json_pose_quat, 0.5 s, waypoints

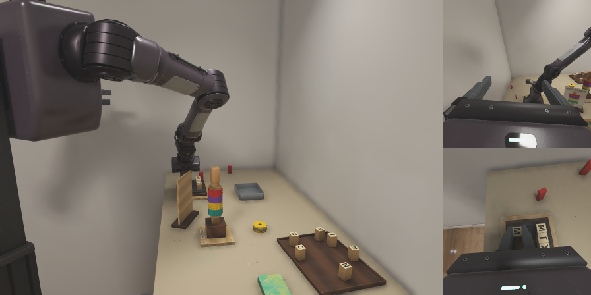R 636 -7 50, 49 35 -80, 58 -81 0, 19. L 451 218 398, 70 -71 -7, -70 -67 -24, 110. Base. Camera -397 -720 475, 86 45 -23, 46 -89 0
{"right": {"position": [0.636, -0.007, 0.050], "rotation": [0.097, -0.903, -0.289, -0.302], "gripper": 0.019}, "left": {"position": [0.451, 0.218, 0.398], "rotation": [0.186, 0.636, -0.362, 0.656], "gripper": 0.110}, "base": [0.000, 0.000, 0.000]}

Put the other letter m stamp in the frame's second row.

{"right": {"position": [0.637, -0.006, 0.048], "gripper": 0.029}, "left": {"position": [0.451, 0.219, 0.398]}}
